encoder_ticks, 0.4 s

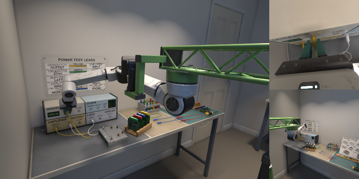R joints -12 106 -113 64 -103 68 82, 902 411 153, 60 0 -80, 0 -100 0, 21. Torso joints 336. Base. Camera -114 539 548, 82 -53 -24, -54 -84 4
1915,3257,768,2781,879,2824,2977,21,336,0,0,2048

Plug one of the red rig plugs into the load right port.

2055,3312,818,2962,941,2816,2933,36,336,0,0,2048
